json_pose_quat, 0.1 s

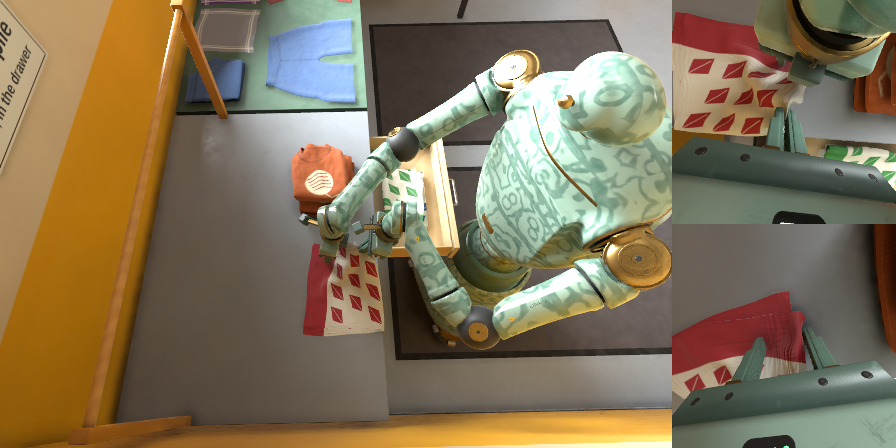R 591 -77 817, 6 1 -100, -47 -88 -4, 53. L 506 -32 892, 39 -9 -92, -36 -93 -6, 4. Base. Camera 674 317 1896, -10 -40 -91, -96 27 -1
{"right": {"position": [0.591, -0.077, 0.817], "rotation": [0.011, -0.970, 0.240, -0.030], "gripper": 0.053}, "left": {"position": [0.506, -0.032, 0.892], "rotation": [0.009, 0.960, -0.188, 0.206], "gripper": 0.004}, "base": [0.000, 0.000, 0.000]}

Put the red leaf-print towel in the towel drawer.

{"right": {"position": [0.591, -0.074, 0.817], "gripper": 0.045}, "left": {"position": [0.506, -0.032, 0.893], "gripper": 0.000}}
